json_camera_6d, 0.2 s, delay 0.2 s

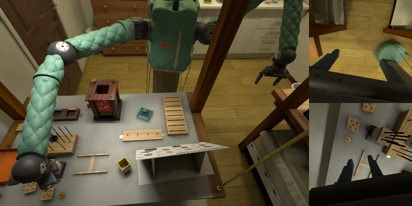R -436 320 703, -13 51 85, -59 -73 35, 39. L 750 -136 1086, -3 63 78, -99 -9 3, 110. Base. Camera 937, 3 -63 -78
{"right": {"position": [-0.436, 0.320, 0.703], "rotation": [-0.800, 0.454, -0.391, -0.585, -0.733, 0.347], "gripper": 0.039}, "left": {"position": [0.750, -0.136, 1.086], "rotation": [-0.096, 0.772, -0.629, -0.995, -0.095, 0.035], "gripper": 0.110}, "base": [0.000, 0.000, 0.000]}

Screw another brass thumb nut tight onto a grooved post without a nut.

{"right": {"position": [-0.465, 0.404, 0.737], "rotation": [-0.791, 0.458, -0.405, -0.590, -0.746, 0.309], "gripper": 0.039}, "left": {"position": [0.751, -0.135, 1.086], "rotation": [-0.096, 0.771, -0.629, -0.995, -0.095, 0.035], "gripper": 0.110}, "base": [0.000, 0.000, 0.000]}
